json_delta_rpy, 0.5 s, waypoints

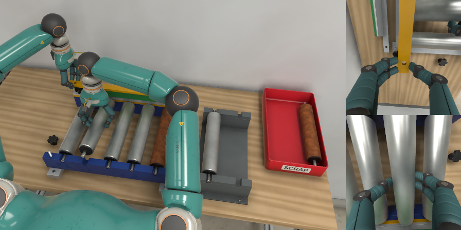R 446 92 94, -12 2 -99, 0 100 2, 41, tips 0 -29 145, 12 29 147, -12 30 147. L 570 216 153, 4 0 -100, -100 0 -4, 18, tips 0 19 145, 12 -17 146, -12 -17 146. Base. Camera -211 -262 920, 66 10 -74, 15 -99 1

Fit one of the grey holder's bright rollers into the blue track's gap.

{"right": {"position": {"x": -2.2, "y": -0.2, "z": -14.5}, "rotation": {"roll": 0.0, "pitch": -6.1, "yaw": 0.4}, "grip": 0.21, "thumb": {"thumb_x": 0.0, "thumb_y": 31.4, "thumb_z": -12.2}, "index": {"index_x": 0.0, "index_y": -27.6, "index_z": -9.0}, "middle": {"middle_x": 0.0, "middle_y": -26.6, "middle_z": -9.0}}, "left": {"position": {"x": -0.2, "y": -0.1, "z": 0.4}, "grip": 0.03, "thumb": {"thumb_x": 0.0, "thumb_y": -20.4, "thumb_z": -9.1}, "index": {"index_x": 0.0, "index_y": 15.9, "index_z": -6.0}, "middle": {"middle_x": 0.0, "middle_y": 14.0, "middle_z": -5.8}}, "base": {"forward": -0.2, "left": -0.1, "turn_left": 0.0}}
